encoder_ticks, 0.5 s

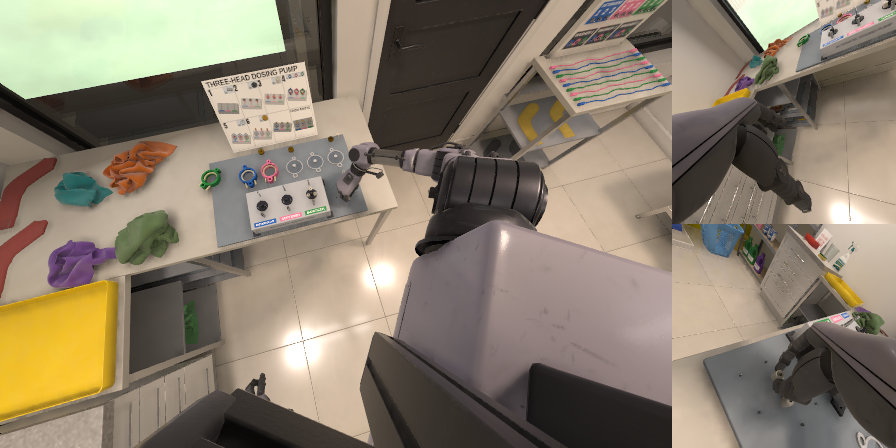R joints -17 43 78 89 -60 -94, 265 -464 836, 0 1 -100, 44 90 1, 1, tips 15 35 124, 21 59 125, 5 44 69, -11 40 61, -27 37 56. L joints -39 2 143 13 -69 -19, 250 241 1022, 0 0 -100, -94 34 0, 96, tips 15 12 123, 26 -105 124, 5 -106 125, -16 -106 122, -40 -102 103. Torso joints 647. Base. Camera 177 -49 1732, 10 -30 -95, -94 -33 0
1853,2540,2936,3058,1368,980,1,15,35,124,21,59,125,5,44,69,-11,40,61,-27,37,56,1600,2076,3679,2199,1265,1834,96,15,12,123,26,-105,124,5,-106,125,-16,-106,122,-40,-102,103,647,0,0,2048

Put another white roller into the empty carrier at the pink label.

1883,2559,3084,2983,1331,1172,0,16,42,122,22,53,124,5,44,65,-11,41,58,-27,38,53,1600,2077,3679,2199,1266,1835,96,15,12,123,26,-105,124,5,-106,125,-16,-106,122,-40,-102,103,647,0,0,2048
